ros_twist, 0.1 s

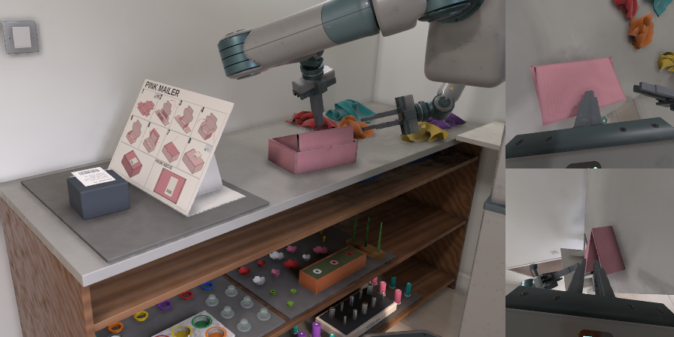R 407 -252 959, 73 64 -22, -35 7 -93, 19. L 495 -89 987, 3 -38 -93, -40 -85 34, 0. Base. Camera -246 1227 1381, 57 -74 -35, -79 -61 2

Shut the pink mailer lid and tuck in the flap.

right_twist: {linear: {x: 0.000, y: 0.000, z: 0.000}, angular: {x: 0.00, y: 0.00, z: 0.00}}
right_gripper: {position: 0.019}
left_twist: {linear: {x: -0.035, y: 0.010, z: -0.085}, angular: {x: 0.00, y: 0.00, z: 0.00}}
left_gripper: {position: 0.000}
cmd_vel: {linear: {x: 0.000, y: 0.000}, angular: {z: 0.00}}
